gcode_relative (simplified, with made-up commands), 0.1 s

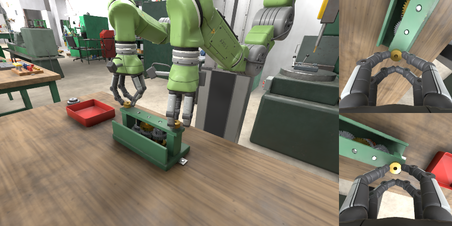R 491 -110 965, 0 0 -100, 36 -93 0, 22, tips 19 -19 146, 18 19 146, -18 5 142, -18 -6 142. L 504 106 966, 0 -1 -100, -92 -39 0, 21, tips 18 19 147, 18 -18 146, -18 -5 142, -18 6 142. Base. Camera 832 311 1176, -72 -54 -44, -61 79 3

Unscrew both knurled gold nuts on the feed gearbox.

T1 G91 G1 X2.2 Y-3.0 Z0.2 A0.0 B0.0 C9.9 S6.8
T2 G91 G1 X-3.0 Y-2.0 Z0.1 A-0.1 B0.1 C10.1 S6.0
